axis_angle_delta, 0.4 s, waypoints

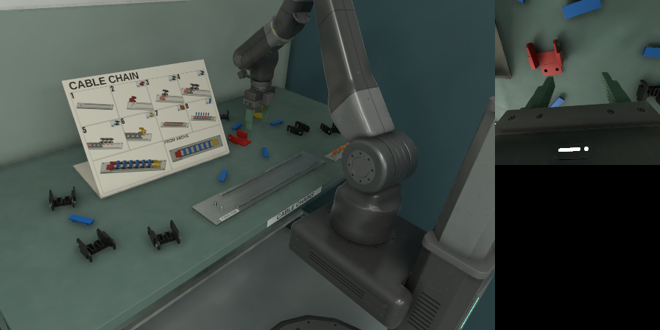R 576 -124 63, 0 0 -100, 17 -99 0, 76. Base. Camera -262 686 593, 63 -59 -52, -65 -76 8

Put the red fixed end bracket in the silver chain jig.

position: 1.8 5.9 -0.1; rotation: -0.21 -0.11 0.97 2.3
base: 0.0 0.0 0.0
